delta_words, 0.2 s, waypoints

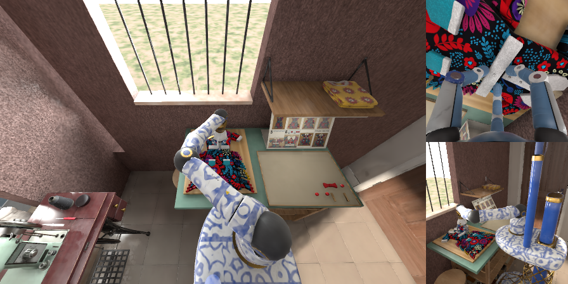R 40 748 565, 0 100 -1, 0 1 100, 36, tips 0 -25 147, 22 14 146, -23 14 146. Base. Head 0 52. Camera 826, 0 78 62, 100 0 0

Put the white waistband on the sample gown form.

R down 12 away 2 tipaway 1 close 14t500503499i499498499m502498499 B500500500 E501500
